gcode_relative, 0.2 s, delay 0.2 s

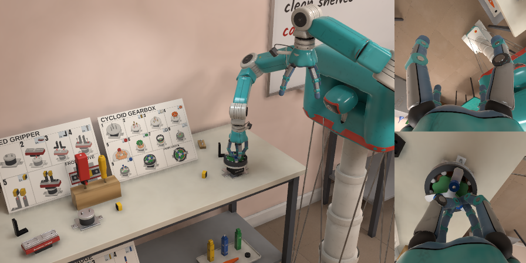R 284 -389 101, -2 0 -100, 40 91 -1, 5, tips 0 -2 118, 6 0 119, 0 15 125, -20 0 124. L 406 93 608, 0 0 -100, 0 -100 0, 126, tips 0 73 123, 73 0 123, 0 -73 123, -73 0 123. Base. Camera 1361 1102 1151, -45 -77 -45, -86 51 -1

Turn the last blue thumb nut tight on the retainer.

T1 G91 G1 X0.0 Y0.0 Z0.0 A0.0 B0.0 C0.0 S5.3
T1 M100 (thumb) 0.0 -11.0 7.0
T1 M100 (index) 18.6 0.0 13.8
T1 M100 (middle) 0.0 26.5 17.5
T1 M100 (ring) -27.9 0.0 16.8
